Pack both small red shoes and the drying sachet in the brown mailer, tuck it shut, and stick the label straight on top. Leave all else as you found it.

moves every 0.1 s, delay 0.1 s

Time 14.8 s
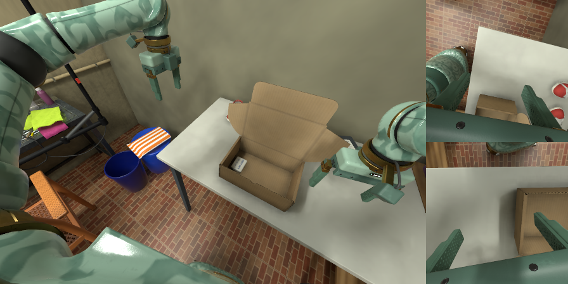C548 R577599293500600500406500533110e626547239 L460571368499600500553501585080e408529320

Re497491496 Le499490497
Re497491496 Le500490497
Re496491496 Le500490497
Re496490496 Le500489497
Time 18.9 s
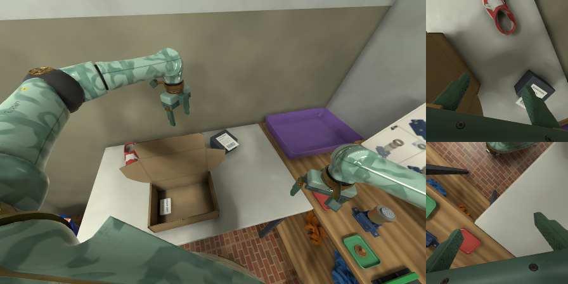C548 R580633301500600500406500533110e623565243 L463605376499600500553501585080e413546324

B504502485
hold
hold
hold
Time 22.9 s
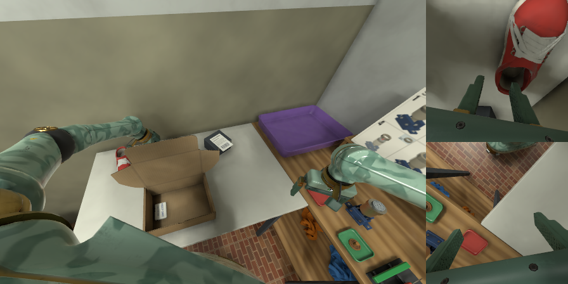C548 R580633301500600500406500533110e622565243 L433661378540591513469500595040e399574310

L504503502500502500500
L503503502
L503503502500501500500
L502504502500501500500
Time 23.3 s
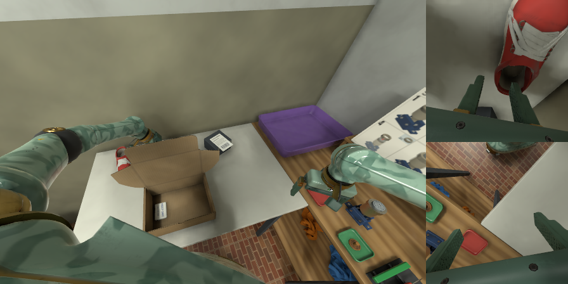C548 R580633301500600500406500533110e622565243 L435663379540591513471500596040e402576311

L502505502
L502505501
L500505500
L500505500
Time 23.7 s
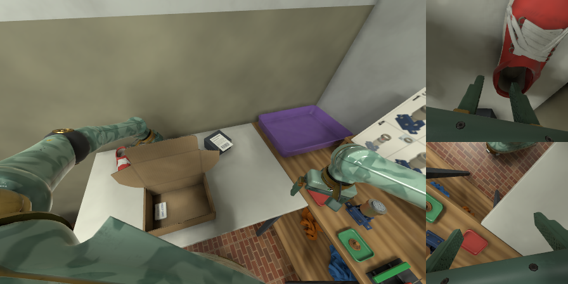C548 R580633301500600500406500533110e622565243 L435665380541591512471500596040e405577312

L500505500
L500505499
L499505499
L500506500
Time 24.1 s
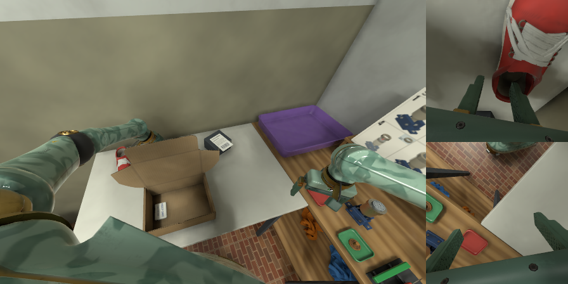C548 R580633301500600500406500533110e622565243 L435667380541591512471500596040e407579312

L500506500
L500505500
L500505500
hold
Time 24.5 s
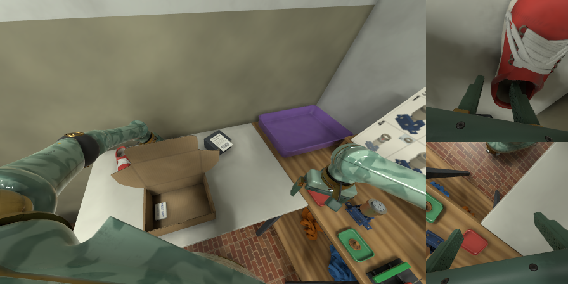C548 R580633301500600500406500533110e622565243 L435670380541591512471500596040e410581312

L500501499
hold
hold
L500500500
hold
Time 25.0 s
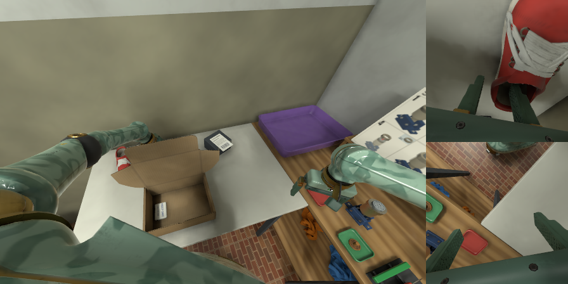C548 R580633301500600500406500533110e623565243 L435671380541591512471500596040e410581312

hold
L499499500500500500460
hold
hold
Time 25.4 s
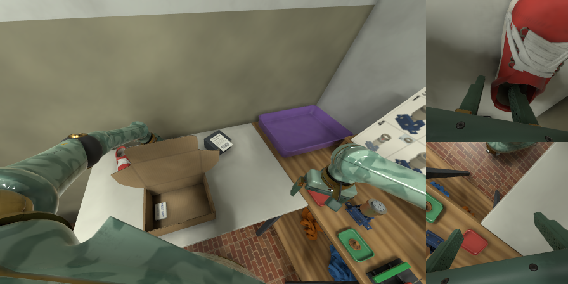C548 R580633301500600500406500533110e623565243 L435671380541591512471500596011e410581312

hold
L500493499
L498480497
L489471489499501501500
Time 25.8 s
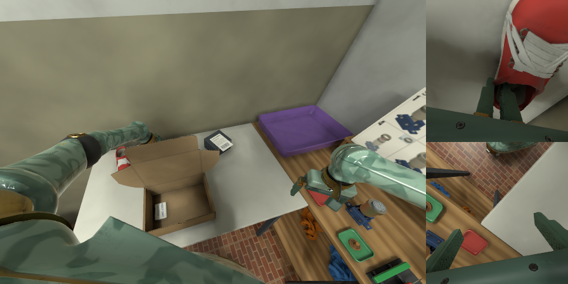C548 R580633301500600500406500533110e622565243 L435669380540591512471500596010e406579311

L477469475498502501500
L468471465497502500500e452469478
L464474460497502500500
L465477459497503500500
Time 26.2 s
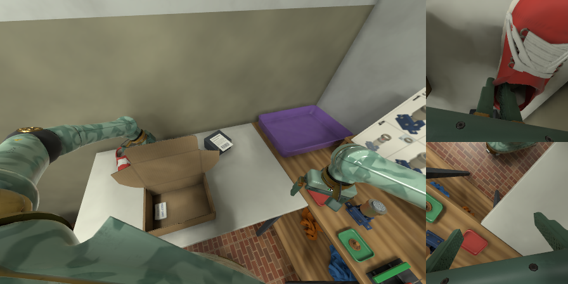C548 R580633301500600500406500533110e623565243 L427657371539591510473501596010e391569305

L466478458497502500500
L467479457497502500500
L467479456497502500500
L468479456
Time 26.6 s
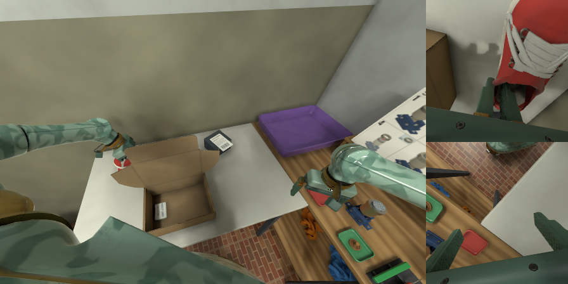C548 R580633301500600500406500533110e623565243 L410647351539592506476504597010e373553289

L469479455498501501500
L471480453
L474480452498501500500
L477480451
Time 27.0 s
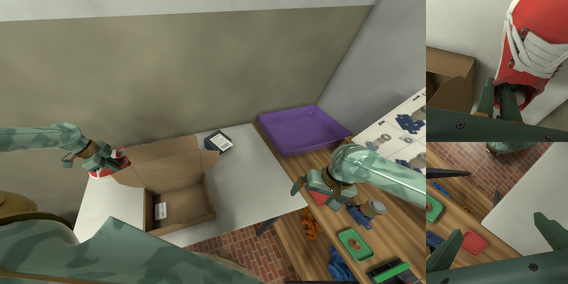C548 R580633301500600500406500533110e623565243 L397639332538593503477506597010e366538275

L480480450e495468465
L486481448e497470461
L494481447
L508484450
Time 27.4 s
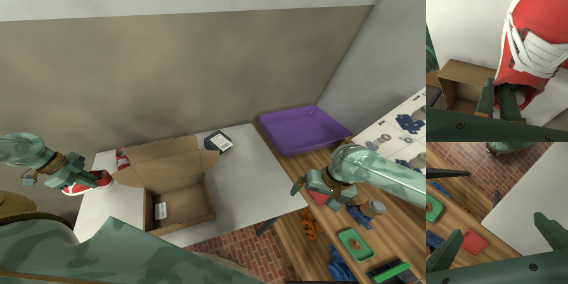C548 R580633301500600500406500533110e623565243 L390631311538593503477507597010e365524259

L525488456499500500500
L540494469
L549500483
L553505496500499500500
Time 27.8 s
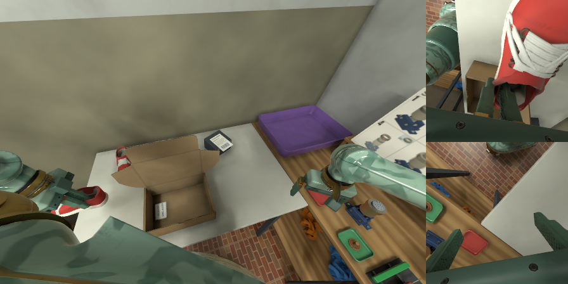C548 R580633301500600500406500533110e622565243 L402627295537593502477507597010e367516257

L555507504
L556509508501499499500
L555510512
L553511516502498499500
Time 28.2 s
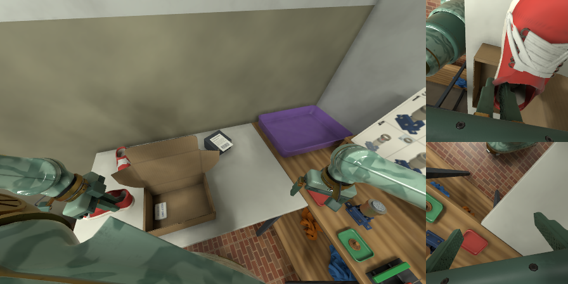C548 R580633301500600500406500533110e622565243 L426631296538593502476507597010e367526272

L551511519503497499500
L551512521
L551512522502498500500
L550513522503497500500
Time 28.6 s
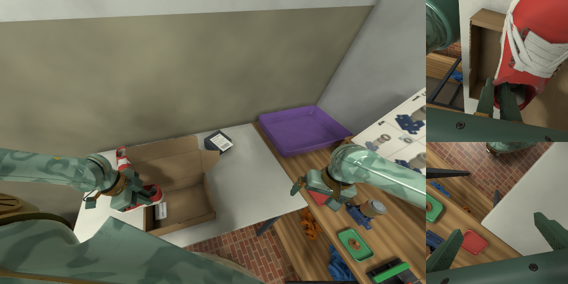C548 R580633301500600500406500533110e623565243 L449636304539592506474505596010e370551284

L549513522503497499500e527552529
L547513522503497499500
L544512521503498500500
L535509516502498500500
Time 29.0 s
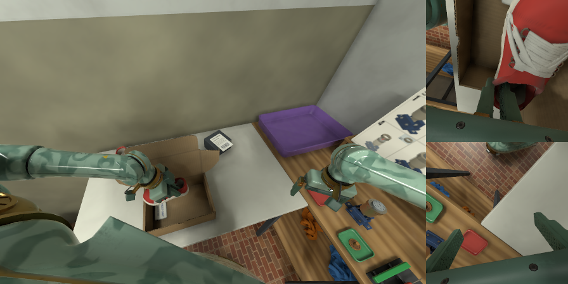C548 R580633301500600500406500533110e623565243 L470642314540591511469502595010e382571295

L523506510
L512503505501499499500
L504501502
hold
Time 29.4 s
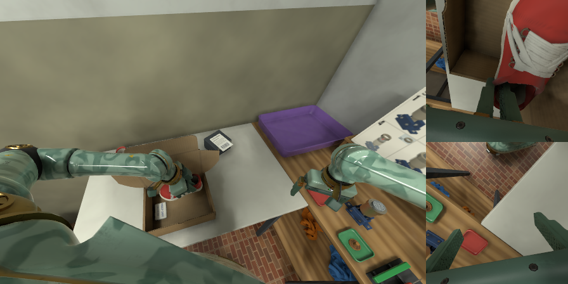C548 R580633301500600500406500533110e622565243 L479644318540591514468500595010e388577298

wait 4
L499500499
hold
hold
hold
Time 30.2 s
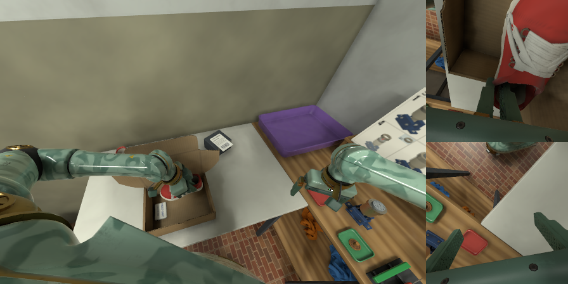C548 R580633301500600500406500533110e623565243 L479645318540590514468500595010e388577298

L500508502
L501517506
L501527507
L500533506
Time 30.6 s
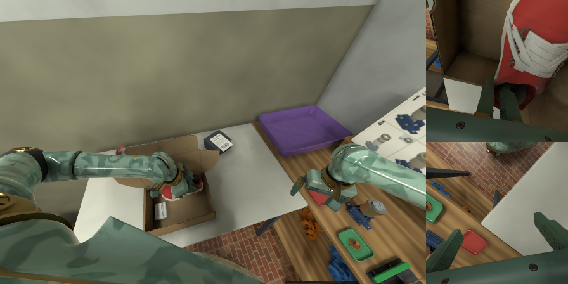C548 R580633301500600500406500533110e622565243 L479652320540591513468500595010e390580298

L500534503
L500531500
L500524499
L499517499
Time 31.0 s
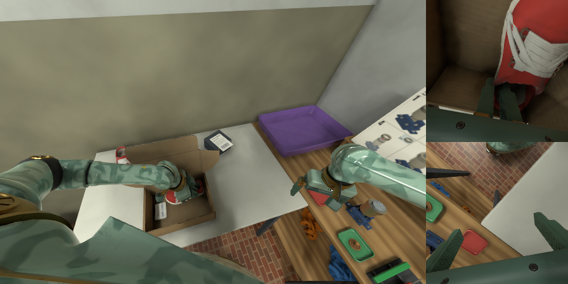C548 R580633301500600500406500533110e623565243 L479664321540591513468501595010e393585297

L499513500
L500510499
L500505499
hold
